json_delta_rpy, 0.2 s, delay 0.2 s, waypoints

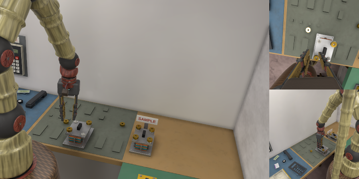R 410 78 123, 0 -1 -100, 57 -82 1, 35. Base. Camera -430 -691 883, 78 41 -47, 52 -85 12

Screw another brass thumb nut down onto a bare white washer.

{"arm": {"position": {"x": 31.3, "y": 35.3, "z": -18.8}, "rotation": {"roll": -0.1, "pitch": 0.1, "yaw": 9.5}}, "base": {"forward": 0.4, "left": 0.1, "turn_left": 0.0}}
